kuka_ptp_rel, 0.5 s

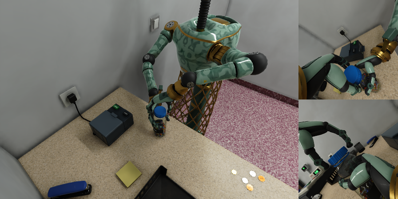R joints 62 -4 79 59 95 -23 -115, 436 217 1019, -11 99 0, 99 11 0, 37, tips 14 17 103, 18 77 107, 4 57 105. L joints 138 52 38 104 -65 -37 0, 441 191 1075, 0 0 -100, -81 59 0, 61, tips 13 -2 104, 18 -77 105, 3 -76 105. Torso joints 763. Camera 730 561 1615, -38 -59 -71, -83 56 -2

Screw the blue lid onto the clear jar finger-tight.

R: PTP_REL {A1 -7.73, A2 -2.37, A3 6.72, A4 6.30, A5 29.11, A6 -12.36, A7 -38.85}
R: GRIP(21.9)
L: PTP_REL {A1 12.13, A2 -29.57, A3 -17.64, A4 10.39, A5 -24.35, A6 2.40, A7 86.00}
SET_torso({t1 1.3})
